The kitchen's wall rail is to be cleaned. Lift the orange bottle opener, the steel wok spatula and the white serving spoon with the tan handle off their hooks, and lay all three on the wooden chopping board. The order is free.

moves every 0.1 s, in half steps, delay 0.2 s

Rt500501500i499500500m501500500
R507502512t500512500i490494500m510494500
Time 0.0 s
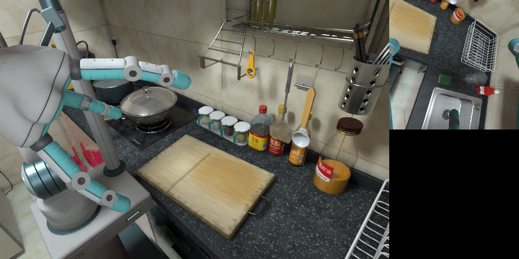C535 R473549319565569533557485420184t500394679i591553679m409553679e374526384

R514506532
R525510554502500499500t500510499i491495499m509495499
R534512572505498496500t500507499i491495499m509495499
R542516586506496495500t500506500i490494500m510494500
R548518599509496496500t500506500i490494500m510494500
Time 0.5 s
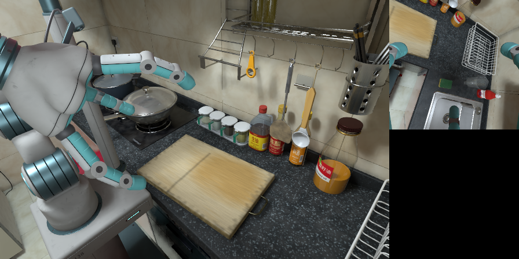C535 R476550326565569533557485420167t500407679i581547679m419547679e370527386

R551520607512496493500t500506500i489494500m511494500
R552520609511494492500t500507500i490494500m510494500
R552520609511494492500t500508500i490494500m510494500
R552520609512496493500t500508500i490494500m511494500
R552520609514496492500t500509500i490494500m510494500
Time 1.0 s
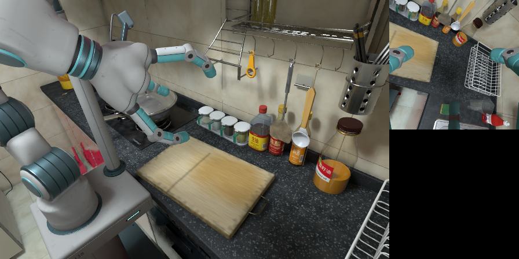C535 R491556356566562542560489421133t500418679i564537679m436537679e357530383

R552520609514494492500t500509500i490494500m510494500
R552522609511494492500t500509500i490494500m510494500
R552522609511496492500t500509500i490494500m510494500
R552522609514496492500t500511500i490494500m510494500
R552520609514494492500t500512500i490494500m510494500
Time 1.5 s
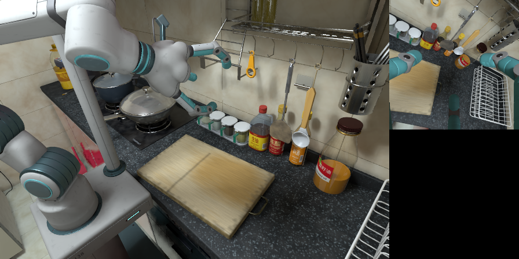C535 R506561386568553551563493423101t500432679i549528679m451528679e354530371

R553520610513494490500t500512500i489494500m511494500
R553522610511496492500t500512500i489494500m511494500
R554522607512496493500t500512500i495497500m505498500
R554522607514494492500t500512500i495497500m505497500
R549520601511494492500t500512500
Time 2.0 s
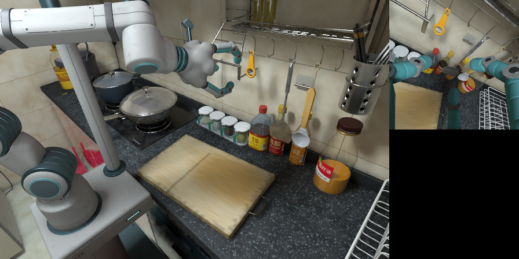C535 R520567416569543559566497425065t500450679i534520679m466519679e365527363

R544518592508496494500t500503499i494497498m506496498
R537514575506498495500t500512495i481489492m518489492
R529512558t500504499i495497498m505497498
R518504537t500512497i489493495m511494495
Rt500498503i510506504m490506504
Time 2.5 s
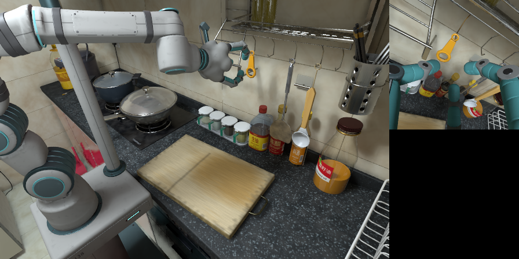C535 R532571440568535564569500427036t500466676i521512675m478512675e383525366

R501498502
hold
hold
R508502507i502501501m498501501
R518506521
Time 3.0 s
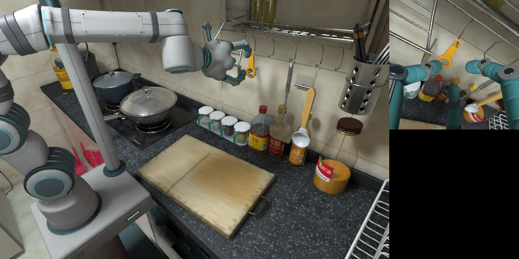C535 R534572443568534564569500427047t500466679i529517678m471517678e387525367

R531512534
R540512543
R539514545
R538512544t500501500i499499500m501500500
R534508535t500505500i496497500m504498500
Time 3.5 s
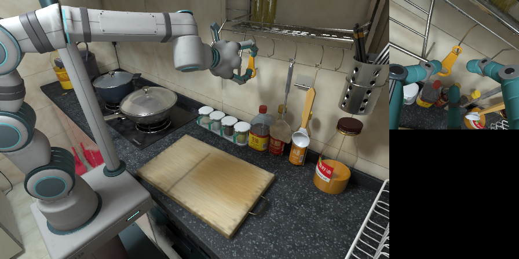C535 R540574450568535564569500427049t500466679i530517679m470517679e395525371

R525506526
R515502514t500505500i495498500m504497500
R506500505t500505500i495498500m504497500
R501498502t500505500i495498500m504497500
R501500502t500505500i495497500m505498500
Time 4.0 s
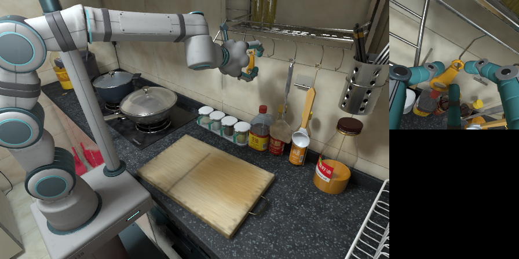C535 R548577458568535564569500427039t500471679i526515679m474515679e404527376

Rt500499500i495497500m505497500
Ri495497500m505497500
Ri495497500m506496499
R500500500i495497499m501499499
Ri495497499
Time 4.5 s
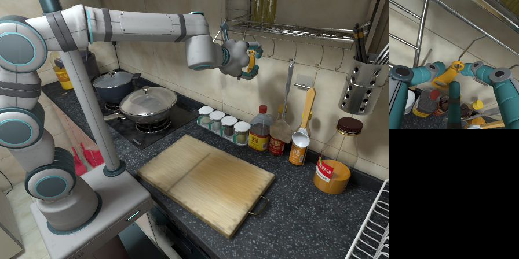C535 R548577458568534564569500427029t500472679i518511679m479513680e405527376

Ri495497500
hold
Rt500503499i498499499m502498499
Rt500507497i495496495m507495496
Ri495496495
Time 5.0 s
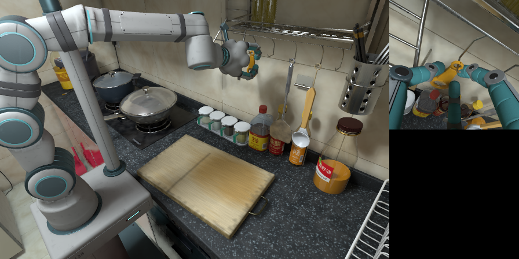C535 R549576458568534564569500427025t500472679i513508680m480512679e405527376

Rt500507497i494495496m507496497
R499498498t500508497m505496498
R496496495i495494496
R491492492t500509496m503496498
R489490488
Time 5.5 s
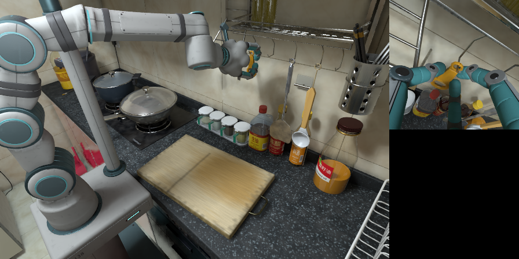C535 R548576458568534564569500427019t500473679i511508677m485510677e405527376

R485488486i496494497m502496498
R484484485t500509496i497493497m502495498
R480482480
R475480476t500510495i495491495
R471490472t500511495i496492496m502495498
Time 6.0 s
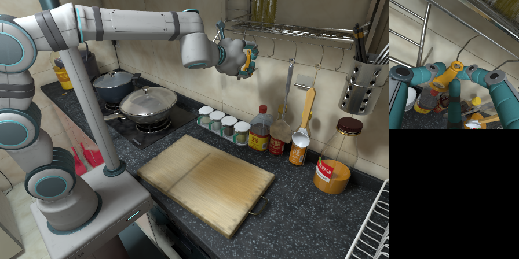C535 R545573455568534564569500427018t500473679i510507677m486510676e400526374

R466498465m503495498
R461510459492492499500i497492497
R461522455481482494500
R465534454474474492500t500512495i497491496
R473544458468470491500
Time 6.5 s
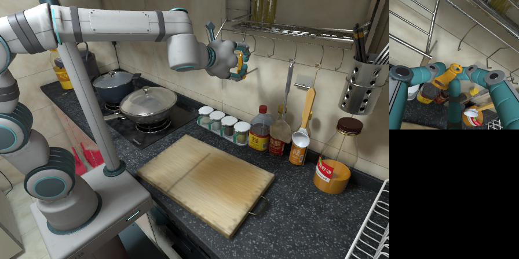C535 R535573445566536566571496430017t500473679i509507676m486509676e391525369

R481548464464468492500t500511495
R484552469464468492500m502495498
R487556470464468492500
R489556473466468491500
R491554474466466491500i498491497
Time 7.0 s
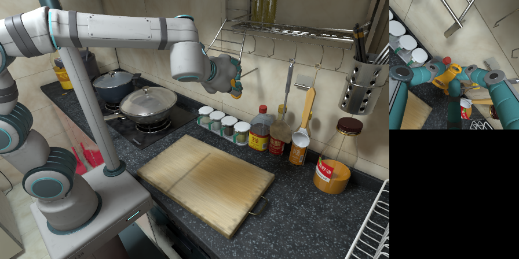C535 R528586435551552569586472458017t500473679i509506676m486509676e390525368

R491558474466468491500
R492556476464468489500
R490556477463468491500
R490556477466468491500t500512494m501495499
R489556476466468491500
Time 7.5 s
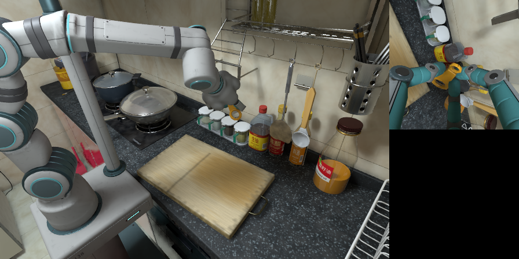C535 R525601429537567564590456494017t500473679i510506676m486509676e397526370

R489558476464470489500
R489556478464470489500
R489558478466468491500
R490556477466468491500
R489556478464470489500t500513494i498492497m500494498
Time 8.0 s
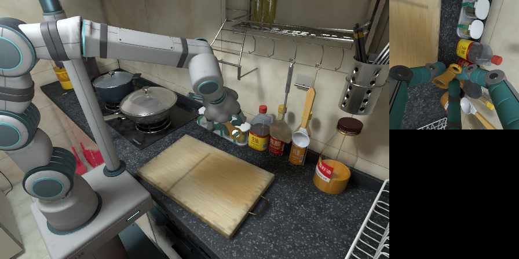C535 R522618421527584546579453539017t500473679i510506676m485509677e402527372

R489556478464470489500i492498496m504491496
R489558478464468489500i493502497m508489494
R489558478464468489500
R488558481464470489500
R490558483464470489500t500506498i497500499m511490493
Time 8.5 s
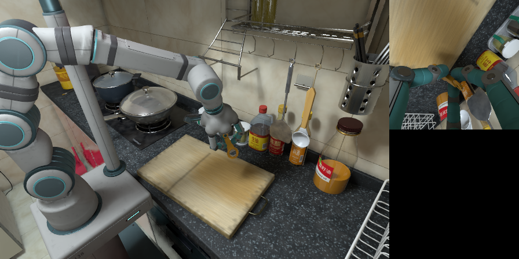C535 R519635414524594525558466574012t500479676i506501673m481510679e405529374

R490562483464470489500
R490562483466468488500
R489562486470470490500
R492562489473476491500i497498498
R494560492480484493500
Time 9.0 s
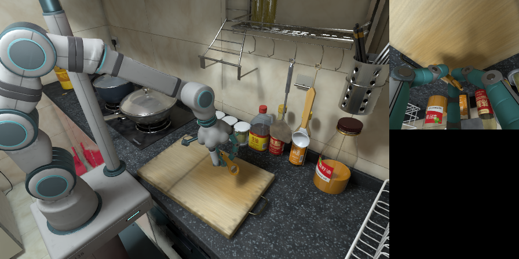C535 R516652408529596501529490595012t500479677i506502674m481510678e407531378

R495552494489492496500t500506497m512491493
R496534495
R499514498
hold
hold
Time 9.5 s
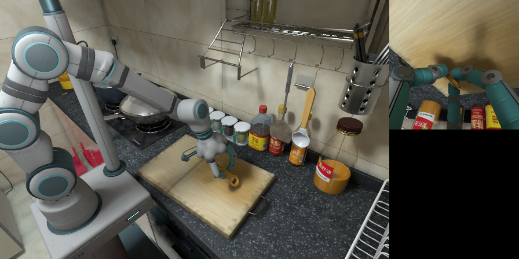C535 R515664406533594493519501598012t500479677i506501674m483510678e411534381

R499508498498500494500t500505498i498499499m508491494
R500518500496500491500t500504499i499500500m507492495
R498522501494500492500t500503499i501501501m506493496
R498520501496500491500t500502499m505494496
R495518504497500492500i501502500
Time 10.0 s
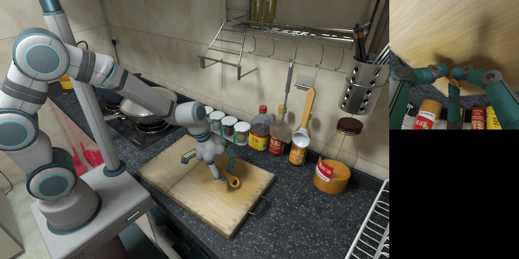C535 R515667406537593490519503598013t500478677i507501674m483510678e410535381

R492516503m505495497
R494514505i501501500m504495497
R494514505m503496498
R492514503i500499500
R496514501
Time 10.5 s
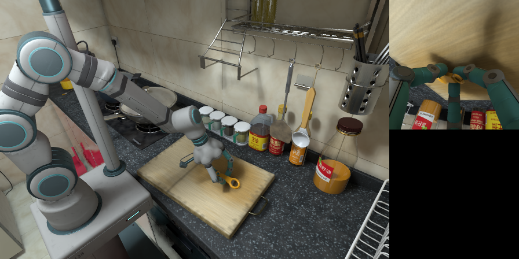C535 R514672407540591488519504598015t500477678i509503675m483510678e411537382

R498512501i498498499m503496498
R498510501t500502499
R498508501m503497498
R497508500i498499499m502498499
Rt500501500i500501500m501499500
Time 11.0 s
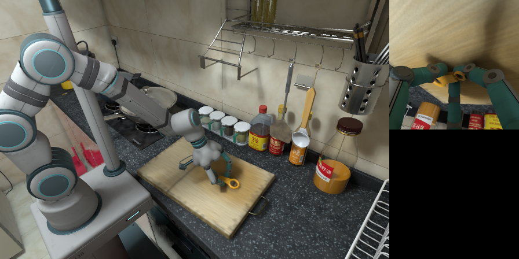C535 R513674408540591488519504598016t500476678i510502676m484510677e411538383

R499504498t500499500i502501501m499501500
R499500498t500497500i504502501m497502500
R499496498t500495500i506503501m495502500
R500494500t500485501i523514503m486507501
R500492500t500490501i526518502m488506501
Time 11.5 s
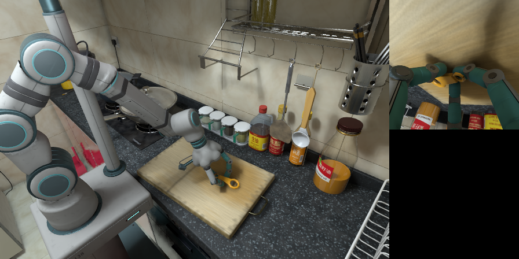C535 R513675408540591488519504598019t500474678i510503675m482512677e411538383

Rt500495501i526518502
Ri522515502
Ri518512503
Ri516510505
Ri515509506
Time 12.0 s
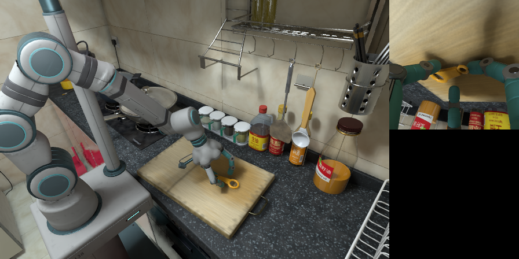C535 R513673408540591489519504598051t500464679i531518674m470518678e411537382

Ri514508507
R497504500i514508508
R499492498
R502476499501500502500i514508507
R504462499508506504500i511506505
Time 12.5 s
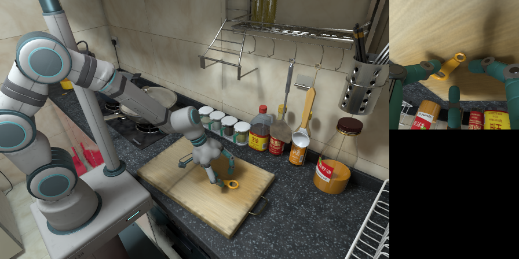C535 R513672408540591489519503598053t500464679i532519677m469518678e410537382

R510450500516512508500t500505500i496497501m503498501
R514448499527518512500i482489497
R517452500535522516500t500505500i480488496m504498500
R520456500536524518500t500505500i487492497m505497500
R523458500537524519500t500502499i495497497m503498499
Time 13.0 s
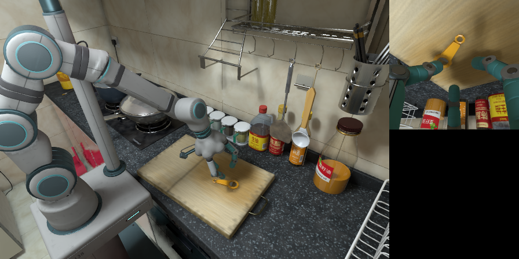C535 R515662408535594497527493596053t500468679i538522682m471517679e408533379

R527460502539524518500t500505498i493496496m507496497
R530460503539524518500t500502500i497498499m502499499
R532464503539524518500t500504499i494496498m505497498
R535466503539524518500t500503499i495497499m504498499
R535470503539524518500t500498501i502501502m499501502
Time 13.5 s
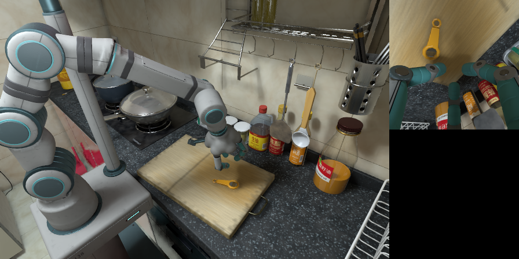C535 R521651409522594525551467580032t500474678i522513677m478513677e413532377

R537470502539524518500m497502502
R537470502540524517500i505503502
R537472502540524517500
R537474502540524517500
R537474502540522517500
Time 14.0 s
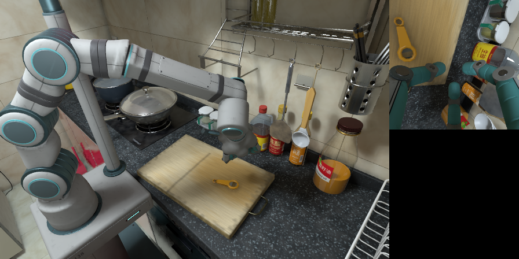C535 R531641411517582555575453547034t500473679i523513679m477514679e424535373

R536474501540524517500
R534474502539524518500
R535472503539524515500
R535474503539524515500
R534476505539524515500
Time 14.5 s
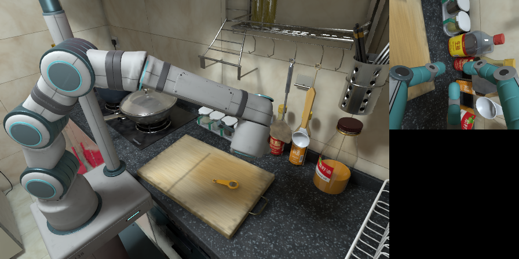C535 R540634413520563575588455514035t500473679i524514679m477514679e433539368

R534474505540524517500
R534474505540524517500
R534474505539524515500
R534476505538526517500
R534474505538524517500
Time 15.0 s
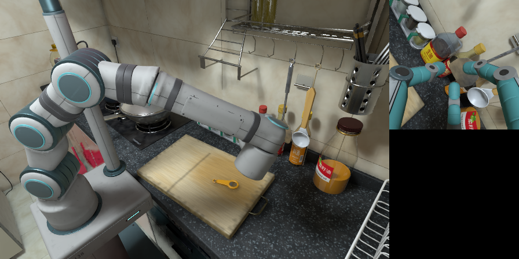C535 R550626414531536588593471479035t500473679i524514679m477514679e440544363

R530476507535522513500
R529476505531520511500
R532474506522514509500
R532474506514508505500
R521482504
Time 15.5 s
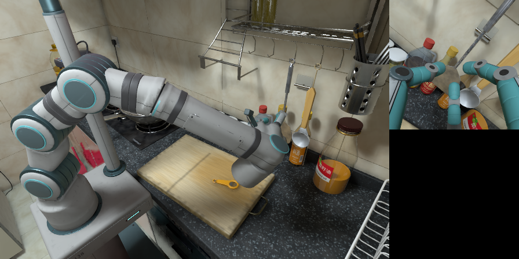C535 R560618416546513588589495454035t500473679i524514679m477514679e442546362

hold
hold
hold
R512500519
R522502539
R530504550
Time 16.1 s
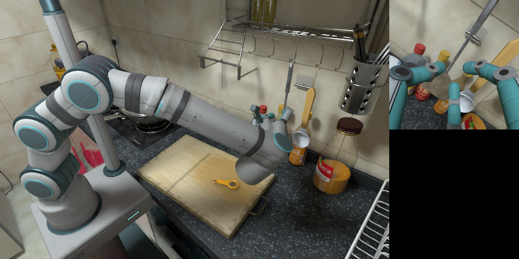C535 R564614417549509587587500451035t500473679i524514679m477514679e444547362

R533502550t500506500i495497500m504497500
R530502543
R523500530t500506500m504497500
R512500516t500506500i495497500m505497500
R503500508t500506500i495497500m505497500
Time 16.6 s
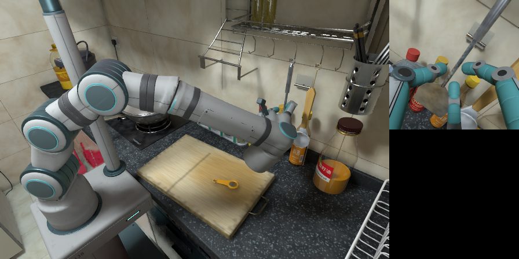C535 R572615429549509587587500451028t500477679i521512679m479512679e449552366

Rt500506500i495497500m505497500
R501498502t500506500i495497500m505497500
Rt500501499i495497499m501500499
Rt500507496i492495495m509495495
R500500500t500514492i484490489m516490489
